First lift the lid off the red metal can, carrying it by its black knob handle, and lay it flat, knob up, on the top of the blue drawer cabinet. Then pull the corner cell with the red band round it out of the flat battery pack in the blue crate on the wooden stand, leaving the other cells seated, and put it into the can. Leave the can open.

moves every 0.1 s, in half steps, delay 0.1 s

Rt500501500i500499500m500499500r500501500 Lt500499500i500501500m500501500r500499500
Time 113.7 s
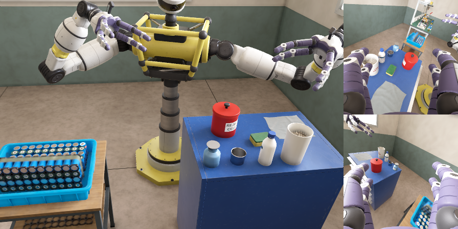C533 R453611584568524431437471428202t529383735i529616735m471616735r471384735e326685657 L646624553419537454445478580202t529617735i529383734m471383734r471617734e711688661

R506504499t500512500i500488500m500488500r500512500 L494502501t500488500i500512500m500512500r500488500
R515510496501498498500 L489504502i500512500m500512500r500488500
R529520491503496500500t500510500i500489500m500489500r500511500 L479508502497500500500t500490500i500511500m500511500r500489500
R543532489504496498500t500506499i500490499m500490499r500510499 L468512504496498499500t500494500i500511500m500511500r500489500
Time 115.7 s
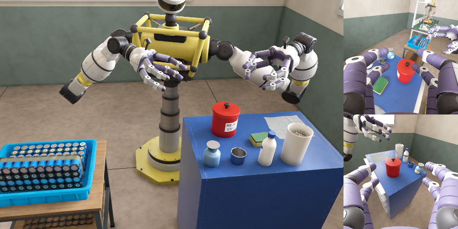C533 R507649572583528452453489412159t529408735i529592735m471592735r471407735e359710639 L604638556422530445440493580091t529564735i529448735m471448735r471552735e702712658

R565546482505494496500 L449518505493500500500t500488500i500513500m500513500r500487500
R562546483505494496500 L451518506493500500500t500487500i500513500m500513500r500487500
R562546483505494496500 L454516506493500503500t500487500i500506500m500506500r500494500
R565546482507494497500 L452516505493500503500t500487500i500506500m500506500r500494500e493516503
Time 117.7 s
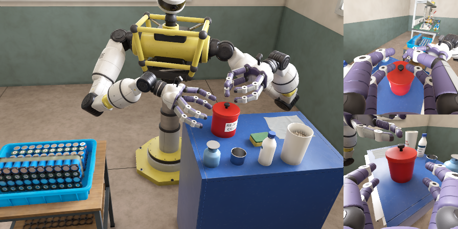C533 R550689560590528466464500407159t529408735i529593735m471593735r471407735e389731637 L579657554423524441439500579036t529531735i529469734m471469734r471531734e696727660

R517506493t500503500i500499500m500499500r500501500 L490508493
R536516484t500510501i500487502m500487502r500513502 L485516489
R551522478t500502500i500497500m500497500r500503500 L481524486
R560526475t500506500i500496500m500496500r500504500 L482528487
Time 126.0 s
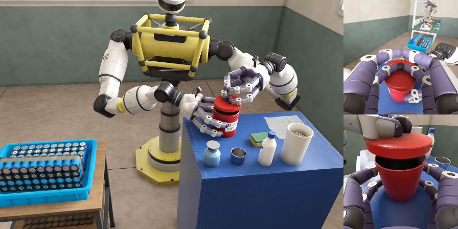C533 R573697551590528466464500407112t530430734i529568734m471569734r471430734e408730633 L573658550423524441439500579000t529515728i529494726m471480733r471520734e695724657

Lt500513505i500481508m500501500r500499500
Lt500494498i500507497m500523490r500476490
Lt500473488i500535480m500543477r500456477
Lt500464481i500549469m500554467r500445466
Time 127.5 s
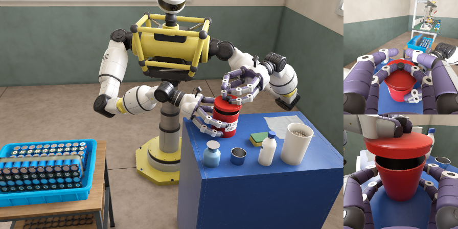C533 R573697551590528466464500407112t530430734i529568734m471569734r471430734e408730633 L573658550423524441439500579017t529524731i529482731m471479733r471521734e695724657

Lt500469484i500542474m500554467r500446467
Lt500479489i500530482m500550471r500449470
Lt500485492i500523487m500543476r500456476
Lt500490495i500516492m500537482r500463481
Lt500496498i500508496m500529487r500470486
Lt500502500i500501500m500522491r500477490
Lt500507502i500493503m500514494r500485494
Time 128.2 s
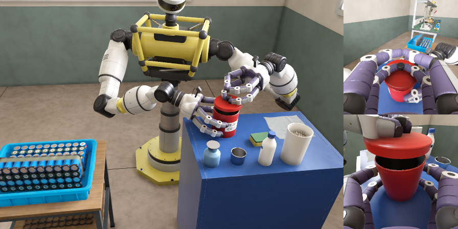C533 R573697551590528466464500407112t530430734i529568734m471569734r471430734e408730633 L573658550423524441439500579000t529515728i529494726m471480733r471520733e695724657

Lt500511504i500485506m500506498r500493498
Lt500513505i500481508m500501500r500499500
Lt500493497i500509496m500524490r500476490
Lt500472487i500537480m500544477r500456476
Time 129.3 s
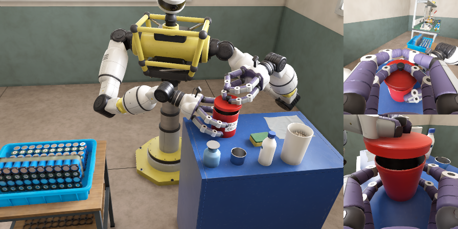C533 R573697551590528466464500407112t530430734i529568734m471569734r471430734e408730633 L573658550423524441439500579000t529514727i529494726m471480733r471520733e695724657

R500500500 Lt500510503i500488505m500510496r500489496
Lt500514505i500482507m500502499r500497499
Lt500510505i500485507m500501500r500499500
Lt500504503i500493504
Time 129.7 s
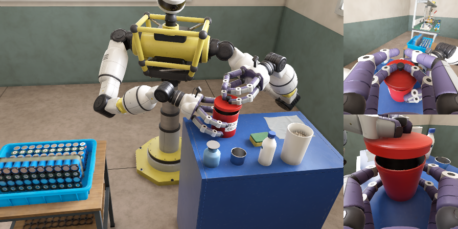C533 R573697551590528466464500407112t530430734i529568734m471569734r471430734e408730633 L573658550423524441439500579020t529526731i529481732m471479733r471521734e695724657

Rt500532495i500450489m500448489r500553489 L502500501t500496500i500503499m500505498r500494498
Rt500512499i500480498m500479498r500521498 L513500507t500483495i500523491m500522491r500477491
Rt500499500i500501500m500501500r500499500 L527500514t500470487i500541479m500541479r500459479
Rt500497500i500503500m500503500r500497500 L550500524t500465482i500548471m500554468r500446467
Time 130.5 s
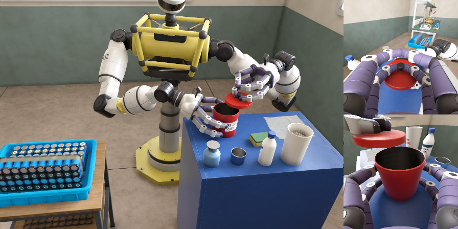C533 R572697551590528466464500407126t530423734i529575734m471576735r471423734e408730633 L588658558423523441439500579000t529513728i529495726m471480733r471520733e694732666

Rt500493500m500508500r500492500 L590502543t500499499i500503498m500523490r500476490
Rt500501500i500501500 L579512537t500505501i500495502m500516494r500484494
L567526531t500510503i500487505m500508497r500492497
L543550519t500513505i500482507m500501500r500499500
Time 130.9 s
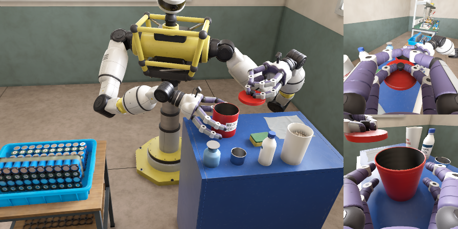C533 R573697551590528466464500407160t530407735i529593735m471593735r471407734e408730633 L608660568423523441439500579000t529517729i529492727m471480733r471520734e691741675

L525572510t500497499i500504498m500519492r500480492
L508588503t500476489i500532483m500540479r500460479
L500592500t500463481i500549470m500554467r500445467
L498592499t500474486i500535478m500554468r500446467
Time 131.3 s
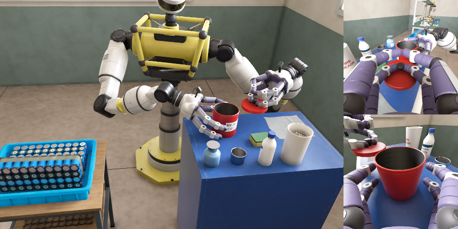C533 R573697551590528466464500407160t530407734i529593735m471593735r471407734e408730633 L612675570423523441439500579000t529514728i529495726m471480733r471520733e683752683

L501586498t500480490i500528484m500548473r500452473
L500570500t500486493i500521489m500542479r500458478
L499554502t500492496i500513493m500535484r500465483
L500536500t500497498i500506497m500527488r500473488
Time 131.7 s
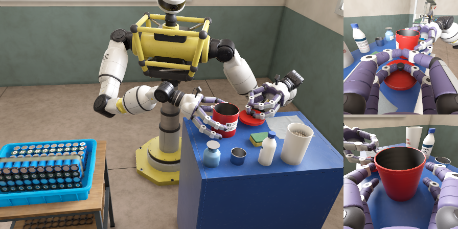C533 R573697551590528466464500407160t530407734i529593735m471593735r471407734e408730633 L612691570423523441439500580000t529514728i529495726m471480733r471519733e673763693

L502526501t500503501i500498501m500520493r500480492
L500518500t500508503i500490504m500512496r500488496
L500510500t500510504i500486506m500507498r500493498
L500506500t500510503i500485505m500503498r500497498
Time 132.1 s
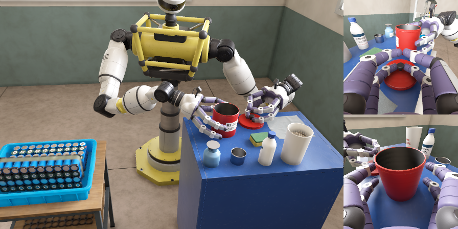C533 R573697551590528466464500407160t530407734i529593735m471593735r471407734e408730633 L612697570423523441439500579000t529518729i529492727m471480733r471520734e669766696

Lt500511503i500483505m500494500r500506500
Lt500512503i500482504m500488501r500512501
Lt500509502m500486502r500514502
Lt500504501m500488502r500513502
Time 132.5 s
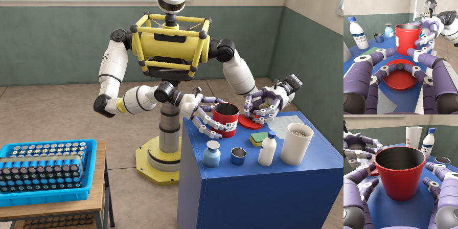C533 R573697551590528466464500407160t530407734i529593735m471593735r471407734e408730633 L612697570423523441439500579035t529532733i529471734m471476733r471524733e669766697

Li500498500m500491501r500510501
Lt500499500m500493501
hold
Lt500499500i500501500
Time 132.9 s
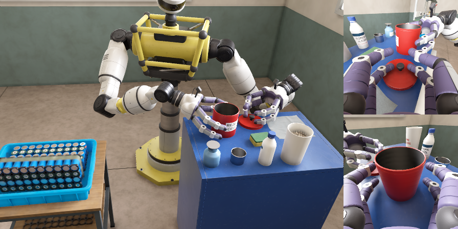C533 R573697551590528466464500407160t530407734i529593735m471593735r471407734e408730633 L612697570423524441439500579045t529536734i529465735m471464734r471537735e670766697

Lt500499500m500498501r500501500
Lm500499501
R490498503 L502494501t500499500r500499500
R477494508 L503482502m500501500
R455484517 L506460505502500497500i500501500r500498500
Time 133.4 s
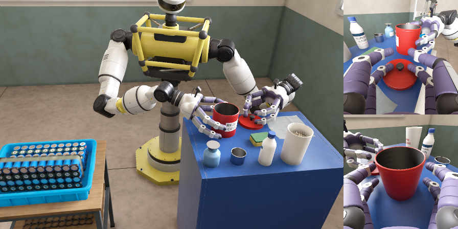C533 R572697551590528466464500407160t530407734i529593735m471593735r471407735e408730633 L612697570423524441439500579044t529535734i529465735m471463735r471537735e670766696

R441474524 L511440508504500495500m500503499r500497500
R429468523499498502500 L516422512508500489500
R426470520498494503500t500496500i500503500m500504500r500497500 L517416515512500484500
R426474511497488508500t500484500i500515500m500515500r500485500 L519410514514500481500
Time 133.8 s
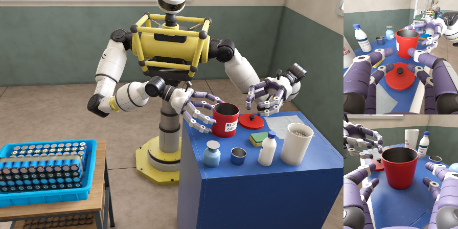C533 R558692555589528465464499407160t530407734i529593735m471593735r471407735e398731635 L616684572425531442439500579042t529534734i529466735m471465734r471534735e680757690

R426478501496484512500t500482501i500523500m500523500r500477500 L517414515514500481500m500501500
R425482491497480515500 L519416511514502481500
R422484485494476518500t500492501 L518418513514502481500
R416482479493472520500t500493499 L516422512513500482500
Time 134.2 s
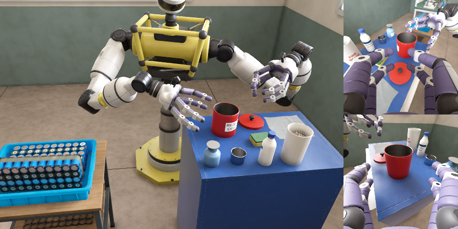C533 R545688556590533472473494404200t530389735i529615735m471615735r471385734e386724634 L619668575429545446439500579042t529534734i529466735m471466734r471534735e700730680

R414480480494470523500t500496499 L511440508509500487500
R410480477492470524500 L508462506507500490500
R409480476491472526500 L506482502
R408480478491472526500
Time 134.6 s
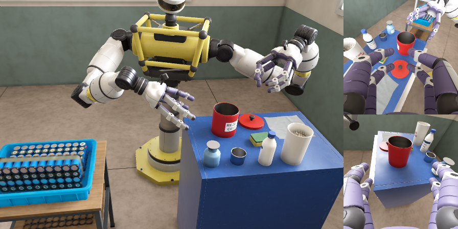C533 R524685552588547490497484401202t530384735i529617735m471617735r471383734e378711630 L622655577435558450439500579042t529534734i529466735m471466734r471534735e711706675

R408480478491472526500 L500500500
R409480476491470526500
R410480477491472526500e498406476
R411480480491472526500
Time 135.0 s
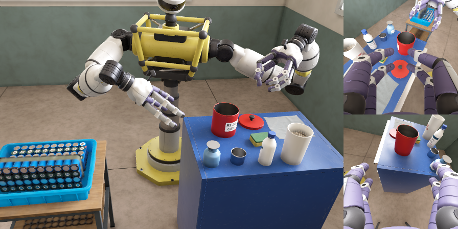C533 R504682548580560504521478405202t530384735i529617735m471617735r471383734e376695625 L622655577435558450439500579042t529534734i529466735m471466734r471534735e711705675

R411482480490474527500
R412482478490474527500
R409480479490472527500
R411482480490472527500e517404487
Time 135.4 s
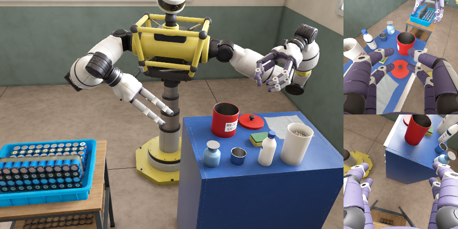C533 R485679544567573514544476413202t530384734i529617735m471617735r471383735e377678622 L622655577435558450439500579042t529534734i529466735m471466734r471534735e711705675

R412486481490472527500e506390495
R412490481490474527500e498376503 Le498502499
R411498480489474529500e500380507
R409506479487474528500e504400508
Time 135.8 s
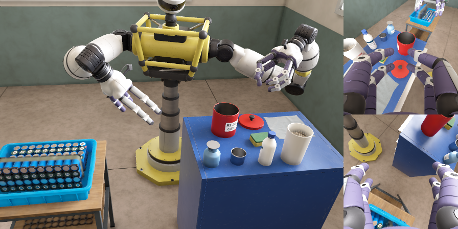C533 R465677540551584522565480427202t530384734i529617735m471617735r471383735e378657621 L622655577435558450439500579042t529534734i529466735m471466734r471534735e711705675

R411514480487474528500e506420509
R410518482488474526500e510430507
R410518482488472526500e510448507
R412522481487472528500e507456507
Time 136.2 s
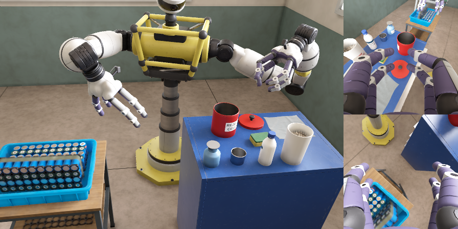C533 R448680537534591523580485441202t530384734i529617735m471617735r471383735e380640622 L622655577435557450439500579042t529534734i529466735m471466734r471534735e711705675

R412520481487472528500e499458512
R411520483487474528500e496466509
R410522482487472528500
R411524483488472526500
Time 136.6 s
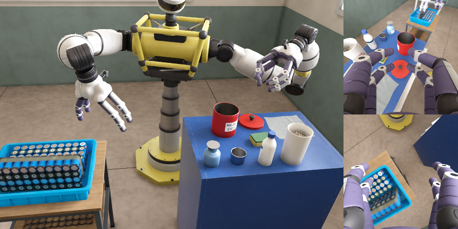C533 R426685533511597520593497462202t530384734i529617735m471617735r471383735e380633624 L622655577435557450439500579042t529534734i529466735m471466734r471534735e711705675

R411522483488472526500
R411520483488472526500
R411522483488472526500e462490519
R413524484487472525500e453488520
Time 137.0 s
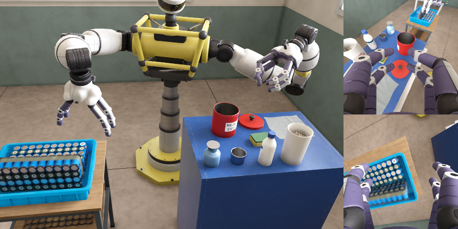C533 R408689529493599514598510480202t530383734i529617735m471617735r471383735e375632626 L622655577435557450439500579042t529534734i529466735m471466734r471534735e711705674

R413524484487472525500
R416526486488474523500
R423532487490476520500
R437540489491480516500
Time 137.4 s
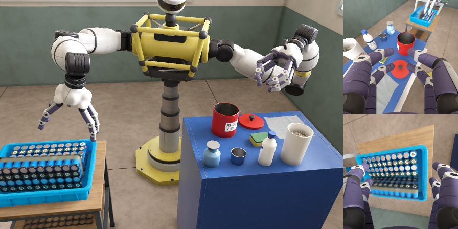C533 R387695525472596501596528501202t530383734i529617735m471617735r471383735e365631630 L622655577435557450439500579042t529534734i529466735m471466734r471534735e711706675

R461550492495488511500e467516515
R481554496495494506500e477516508
R494544498
R500530500
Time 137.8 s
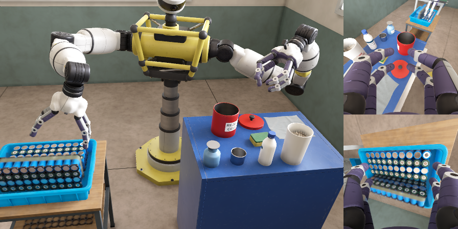C533 R379705523466594495594535508202t530384734i529617735m471617735r471383735e358634633 L622655577435557450439500579042t529534734i529466735m471466734r471534735e711705675

hold
R500504500
hold
hold
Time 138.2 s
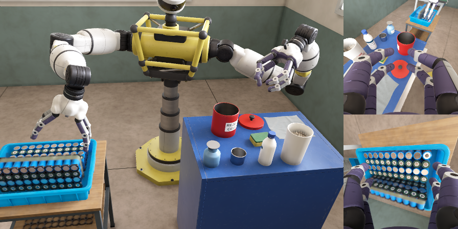C533 R379708523466594495594534508202t530384734i529617735m471617735r471383735e357636634 L622655577435557450439500579042t529534734i529466735m471466734r471534735e711705675

R502512501
R503526502
R502546501
R500556500
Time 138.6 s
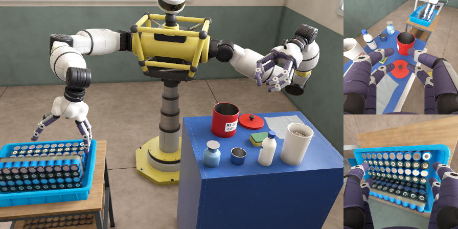C533 R379711524466594495594534507202t530384734i529617735m471617735r471383735e356637634 L622655577435557450439500579042t529534734i529466735m471466734r471534735e711705675

R500558500
R497554500e495522496
R497550500e498514496
R496544499500500500500e494518501
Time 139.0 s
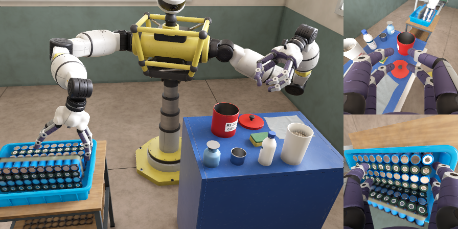C533 R379723523466594495594535507202t530384734i529616735m471617735r471383735e355643633 L622655577435557450439500579042t529534734i529466735m471466734r471534735e711705675

R497538500e497520498
R495528496i500502499
R491514496499500502500
R485502494498500506500
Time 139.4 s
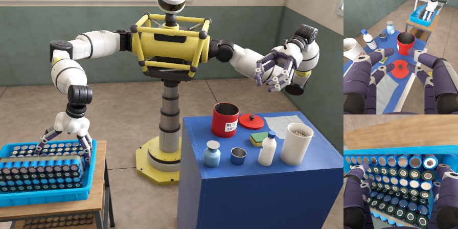C533 R378730523466594496594534508202t530383734i529616735m471617735r471383735e355647633 L622655577435557450439500579042t529534734i529466735m471466734r471534735e711705675

R480502490m500499500
R481500486499502509500m500496501
R483502483i500495502m500494502
R484502481497502510500i500491504m500491503
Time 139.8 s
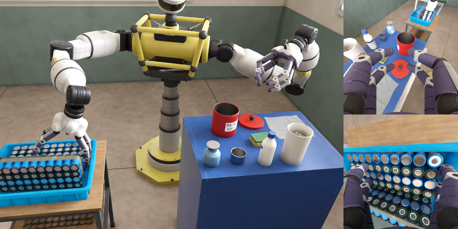C533 R376729521465594495593535509202t530383734i529624731m471623732r471383735e355647632 L622655577435557450439500579042t529534734i529466735m471466734r471534735e711705675

R482502480496504512500i500489505m500490504
R481502479i500486506m500488505
R479502478496508512500i500483507m500487505
R479502478i500481507m500486505
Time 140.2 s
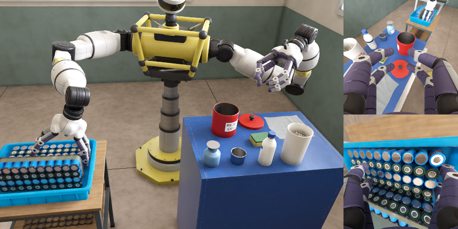C533 R375729518464593495592537511202t530383734i529626731m471623732r471383735e358647630 L622655577435557450439500579042t529534734i529466735m471466734r471534735e711705675

R479502478495506514500i500480508m500485506
R478502479i500479508m500486505
R480502480495506514500i500478508m500487505
R480504483i500478508m500488504
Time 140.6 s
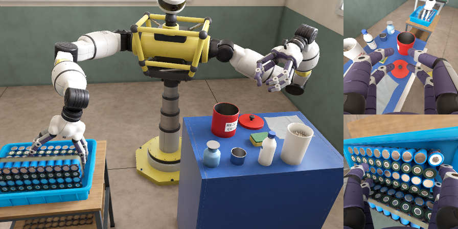C533 R373728514462592495592539510202t530384735i529623732m471617734r471383735e362647628 L622655577435557450439500579042t529534734i529466735m471466734r471534735e711705675

R491506491496504509500i500477508m500489504
R504506498496504505500i500478507m500491503
R519506504497504500500i500479507m500493503e503494500
R531500508498504496500m500497501
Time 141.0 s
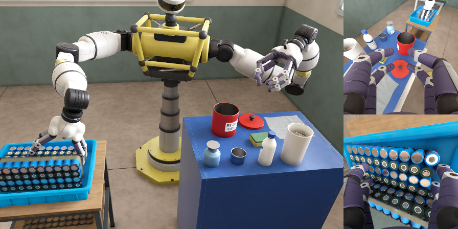C533 R375729513462592495592538509202t530384735i529614736m471609737r471383735e364648627 L622655577435557450439500579042t529534734i529466735m471466734r471534735e711705674

R529470508m500503499 L500500500
R520438507500502500500i500496501m500508497
R512410504501500498500i500511496m500508497
R508404503i500516495m500506498e512452504 L500500500
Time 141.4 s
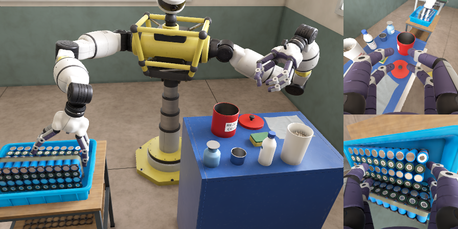C533 R380721515464593495593536507191t530384735i529600740m471612736r471383735e364645628 L622655577435557450439500579042t529534734i529466735m471466734r471534735e711705674

R502418504i500515495e512456504
R500440503m500502499e512470501
R500472500e510486500 L500502500
hold
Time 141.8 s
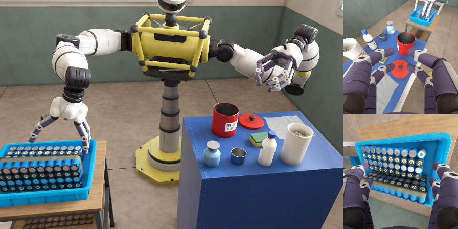C533 R381705515465594495593535508202t530383734i529616735m471616735r471383735e366636629 L622655577435557450439500579042t529534734i529466735m471466734r471534735e711705675

hold
hold
R499500502
hold
R500500500497502500500t500513500i500489500m500488500r500512500
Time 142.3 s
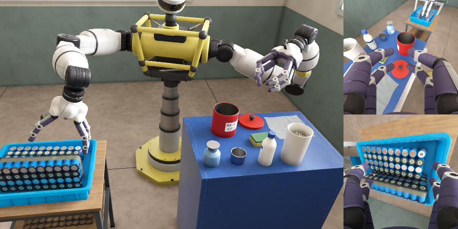C533 R381705515465593495593536507202t530383734i529616735m471617734r471383735e367635628 L622655577435557450439500579042t529534734i529466735m471466734r471534735e711705675

R502500501497504500500m500487500
R504500505496508499500t500511500i500489500m500488500r500511500
R507500507491510499500t500506500i500490500m500489500r500511500
R507500510487514498500t500505500i500490500m500488500r500511500
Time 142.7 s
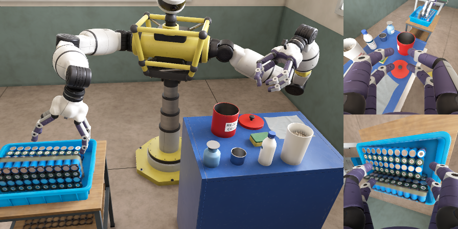C533 R381705515464593495593536505185t530395735i529606735m471605735r471395735e366635629 L622655577435557450439500579042t529534734i529466735m471466734r471534735e711705675

R509500511487516498500t500505500i500490500m500488500r500511500
R511500513488518496500t500506500i500490500m500488500r500511500
R512500511488516496500t500507500i500490500m500488500r500511500
R509500511488516496500t500508500i500490500m500488500r500511500
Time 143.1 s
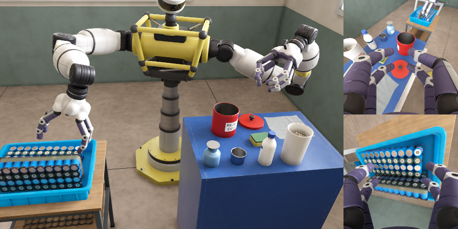C533 R383705518464593489593535489164t530403735i529593735m471590735r471409735e360635632 L622655577435557450439500579042t529534734i529466735m471466734r471534735e711705675

R509502511488518496500t500508500i500490500m500488500r500511500
R509502511488518496500t500509500i500490500m500488500r500511500
R509502511488518496500t500509500i500489500m500488500r500511500
R509500511488516496500t500509500i500489500m500488500r500512500e479496515
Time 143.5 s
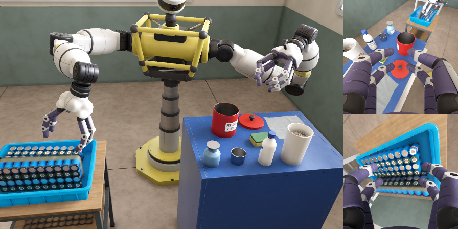C533 R385705520464592485591531473141t530414735i529580735m471575735r471423735e356635634 L622655577435557450439500579042t529534734i529466735m471466734r471534735e711705675

R512500511488516496500t500509500i500489500m500488500r500512500e483494513
R509500511487516498500t500510500i500489500m500488500r500512500
R509502511487516498500t500510500i500489500m500488500r500512500
R509502511488516496500t500510500i500488500m500488500r500512500
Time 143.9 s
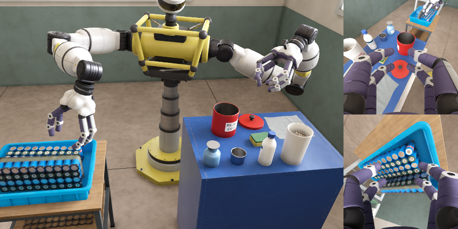C533 R387705522463591480587526459116t530426735i529567735m471560735r471437735e352635637 L622655577435557450439500579042t529534734i529466735m471466734r471534735e711705675

R512500511488518496500t500511500i500488500m500488500r500512500
R510500510488518496500t500512500i500488500m500488500r500512500
R509500511487518498500t500512500i500487500m500488500r500512500
R509502511487516498500t500512500i500487500m500488500r500513500
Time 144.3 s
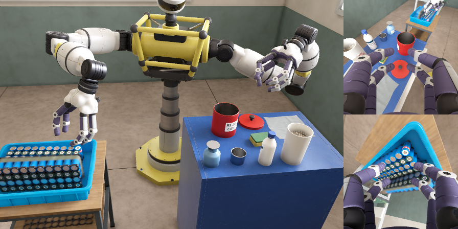C533 R389705524462589475582519446088t530440735i529553735m471546735r471451735e349635639 L622655577435557450439500579042t529534734i529466735m471466734r471534735e711705675

R512504511490514497500t500512500i500487500m500488500r500513500
R507508507491512499500t500513500i500487500m500489500r500513500
R504516505494510498500t500513500i500487500m500495500r500506500
R502524504t500513500i500494500m500496500r500506500
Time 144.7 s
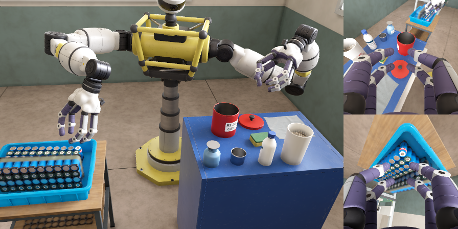C533 R391706526460587471575513435057t530455735i529537735m471532735r471466735e347636640 L622655577435557450439500579042t529534734i529466735m471466734r471534735e711705675

R502528501500502500500t500513500i500494500e497508500
R500530500t500509497i500485495m500485495r500516495e501504498
R500528500t500504500i500497500m500499500r500501500
R500524500t500501500i500501500
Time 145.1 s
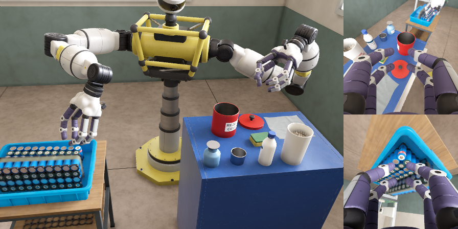C533 R391710526460587471573512433034t530470735i529529735m471528735r471472735e347638639 L622655577435557450439500579042t529534734i529466735m471466734r471534735e711705675

R500516500
R500508500
Rr500499500
R500502500
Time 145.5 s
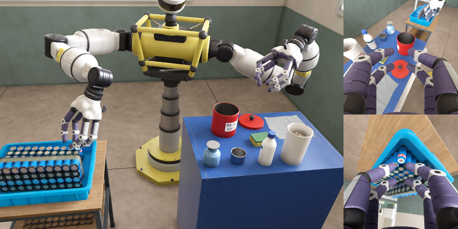C533 R391715526460587471573512433030t530472734i529527734m471527735r471473735e347640639 L622655577435557450439500579042t529534734i529466735m471466734r471534735e711705674

hold
hold
R500506500
R500514500
R500522500
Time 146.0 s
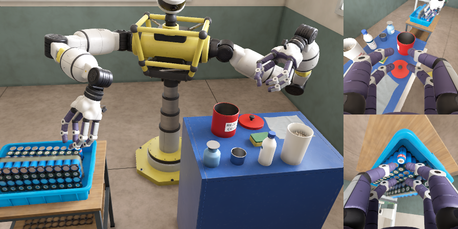C533 R391715526460587471573512433030t530472734i529528734m471527735r471472735e347640639 L622655577435557450439500579042t529534734i529466735m471466734r471534735e711705675

R497526500
R497526500
R500522500
R501520498
